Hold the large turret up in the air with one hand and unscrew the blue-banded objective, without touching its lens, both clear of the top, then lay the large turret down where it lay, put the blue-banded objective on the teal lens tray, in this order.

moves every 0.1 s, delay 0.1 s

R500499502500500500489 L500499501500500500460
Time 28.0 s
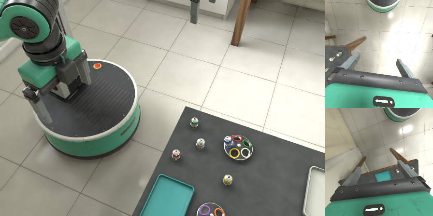C553 R449624347500600500553500585110e357584352 L530636442500600500552499585110e538589535

R509502502500507499500 L502499498497496501460
R523507503499519498500 L505500494493489503460
R533510504499526497500 L508500491491485505462
R536511504500527497500 L509500490491485506500
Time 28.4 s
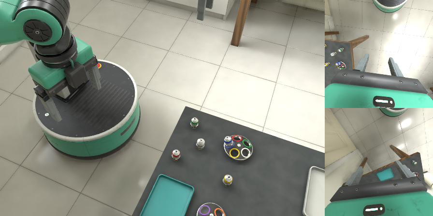C553 R458628348502600499572499570099e364583351 L532636439497600492540509591040e539591537

R535511503500527497500 L508500489491485507500
R534512504500528496500e529495500 L508500489491485507500
R533511504501527496500 L508500490492485507500
R533511504501527496500 L508499490492485508500
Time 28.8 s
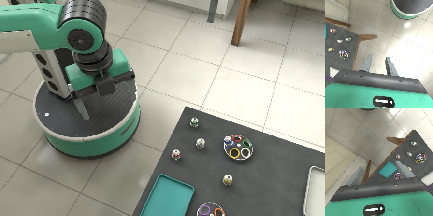C553 R474633349506600498594495534099e377581351 L536636434489597478516524596041e540596539

R534512504501528496500 L508499489492485509500
R534511503501527496500 L508501490492486509500
R535512504502527495500 L508500490492486509500
R534511504502527495500 L508500490493486510500
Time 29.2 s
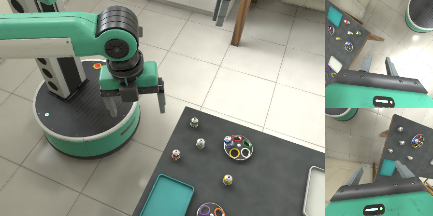C553 R489639350511599497599489491099e390582352 L540637429483591463490535593041e540601541

R533512504502527496500e531500506 L508499490493486511500
R533512504502527496500 L508500490493486511500
R533512504503527495500 L508500491493487511500
R533513503503526495500 L508500490493488512500
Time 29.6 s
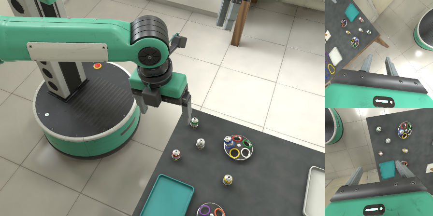C553 R505645351515599496586484451099e403583355 L543637423476583450465540584041e540606542

R533513503504527495500 L508500490494487513500
R533513503504527495500 L507501490495488513500
R533514503504527495500 L508501490494489513500
R532514503504526495500 L507501490494489514500
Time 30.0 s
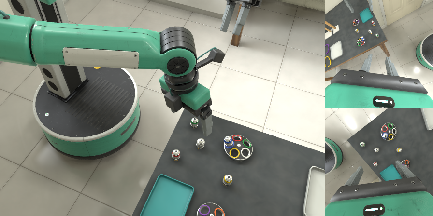C553 R520652351520598494557484419099e416587359 L547638418471573439442537572041e540612541

R532514504505526495500 L507501491495489514500
R533515503505527495500 L507502491495489514500
R532516503505527495500e534511519 L507502491495490515500
R531517503505526495500 L507503491495491516500
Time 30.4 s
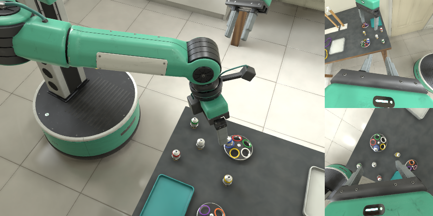C553 R535659352524597493518488402099e429591365 L551639414466561428424527559041e538619540

R529518503506526495500 L506504492495491516500
R526519503506525494500 L506506493496491516500
R520519502505521495500 L505507494496492516500
R512517501504517496500 L502508495496493516500
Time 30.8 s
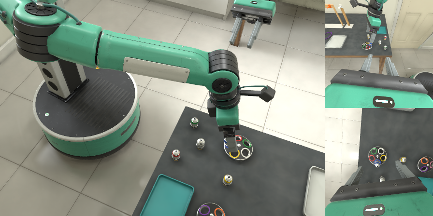C553 R547668353528596492481497402099e440598373 L554642410462547420412509547041e537626539

R506510501502511497500 L500507498497495512500
R501503501 L499502500498498505500
R499499501500500500500
hold
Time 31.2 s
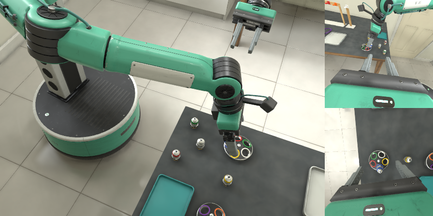C553 R548671353530595491471500404099e441600374 L554644409461540417410500543041e535630539

hold
hold
hold
R497497502 L498498501
L498497501
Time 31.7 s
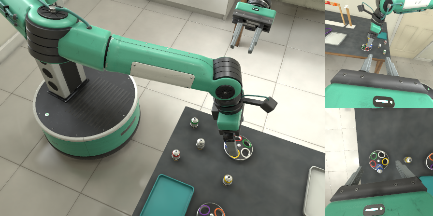C553 R548671353529595491472500404099e441600374 L554644409461540417410500543041e535630539

hold
hold
hold
R503513500
R507527499
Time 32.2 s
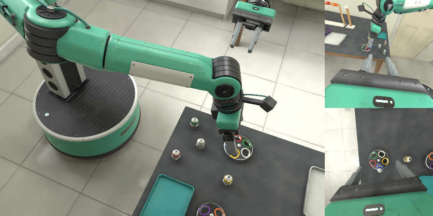C553 R548672353530595491472500404099e442602375 L554643409461541417410500543041e535630539

R508529499
R506522499
R503516499
R502511500
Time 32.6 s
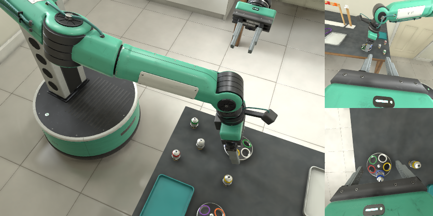C553 R552684352529595492472500404099e448610381 L554643409461541417410500543041e535630539

R500505500 L498499501
hold
hold
hold
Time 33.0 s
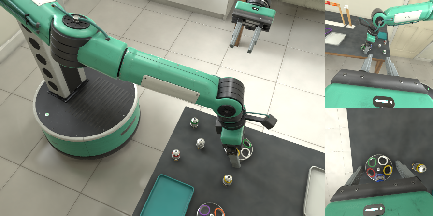C553 R553686352529595491472500404099e449611382 L554643410461541417410500543041e535630539

R499498501500500500460
R499498501500500500460
R498499501500500500460
R498499501500500499490
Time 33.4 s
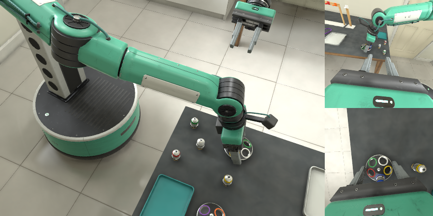C553 R553686352529595491472500404080e449611382 L554643410461540417410500543041e535630539

R497492501500500499490 L494500495500498500500
R496480503500500500490 L485502485500494500500
R494472505501503502500 L477504477501491500500
R491471506503507504500 L474504473500490500500e499496490
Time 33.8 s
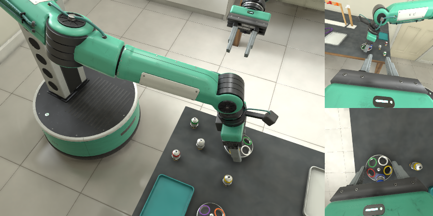C553 R552680353529595491470500405080e447607379 L548645403467541415407500536041e535631538

R489474507505511506500 L475505471500490500500
R489477508506513508500 L476507470500490499500
R488480510506513508500 L478507470500490499500
R486481510505513508500 L482508472500490500500
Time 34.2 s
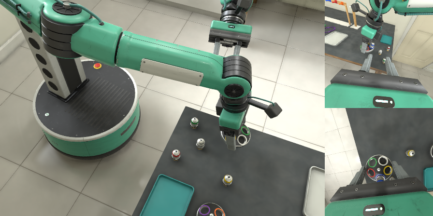C553 R547670356517598495453504412080e448601380 L538648390481541411402500521041e535626531

R484482511505513509500 L485507474499492500500
R483484513505513509500 L489506478499493500500
R483488515504513509500 L494505483500494500500
R482491515503513509500 L497504487500496500500
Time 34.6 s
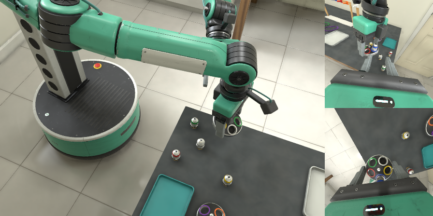C553 R541664361504600500435503424080e448597380 L534652379491541409401500510041e533621522

R485494512502510507500 L497503492500497500500
R492497506501505503500
hold
hold
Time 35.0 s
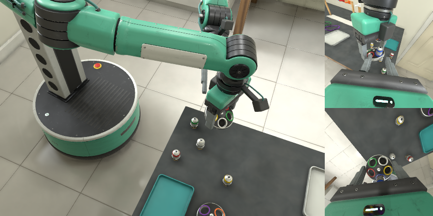C553 R537663364498600502428500430080e447595379 L533653377493541409400500507041e533620520

hold
hold
R498498502
L499498502
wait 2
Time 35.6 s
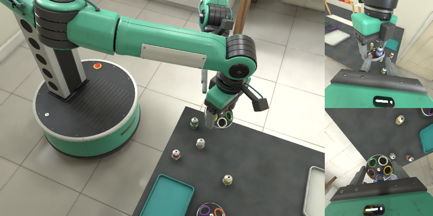C553 R537663364498600502428500430080e447595379 L534653377493541409400500507041e533620520

hold
L497498492500500500492
L496498484
R499498501 L496498483499500500500
L497498487
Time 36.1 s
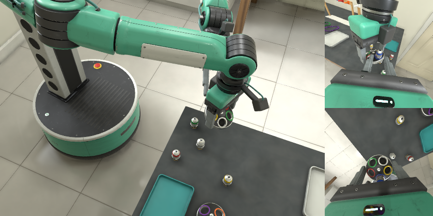C553 R537663364498600502428500430080e447595379 L533653372493541409400500508033e530622514

L498498492
L498498494
hold
hold
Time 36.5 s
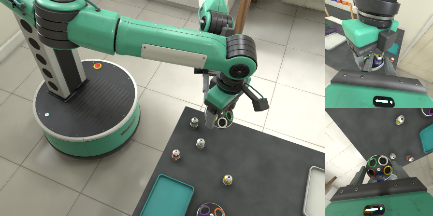C553 R537663364498600502428500430080e447595379 L533652368493540409400500508033e528622511

L499498502
hold
L499498501500500500479
hold
R499498501500501500500
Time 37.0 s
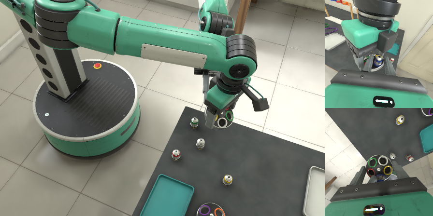C553 R537663364498600502428500430080e447595379 L533652367493540409400500508021e528622511

R498498501500507500500 L499498502500499499500
R496498500500515500500 L499498502500497499500
R493498498500528500500 L499497501500493500500
R491498498500540500500 L499497501500491500500
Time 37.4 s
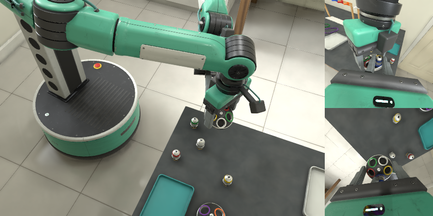C553 R536663363499600503418500443080e445595378 L533652368496540409400500504020e529618510

R490498499500545500500e494495494 L499497502500491500500e500494497
R490498501500545500500e493494494 L498498502500490500500
R490499502500546500500e492494494 L498499502499490500500
R490499503501544500500 L498499501499490500500
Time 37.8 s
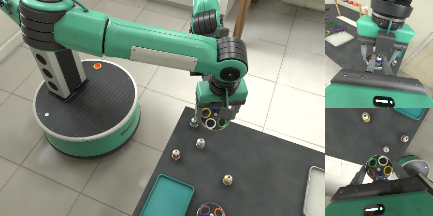C553 R532663362501600503400501508080e440591373 L533652368510541409401501489020e528622511

R492498504501538500500 L498498501499492501500
R494498504500529500500 L498498501499494501500e495509496
R497498503500516500500
L498499501500499500500
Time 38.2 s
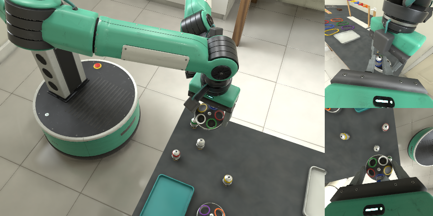C553 R529663363502600502417501556080e437588371 L533652368521540411403500478020e526627510

R500499502500501500500
hold
hold
L498497501499501500504
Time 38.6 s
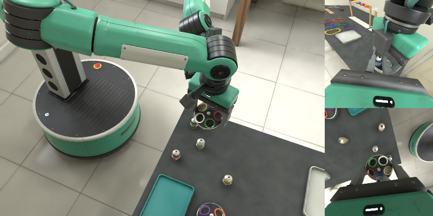C553 R529663363502600502419500558080e437588371 L534652368521540411403500477020e526628510

hold
L498497501
hold
hold
R500499501500496500500 L498498501500501500512
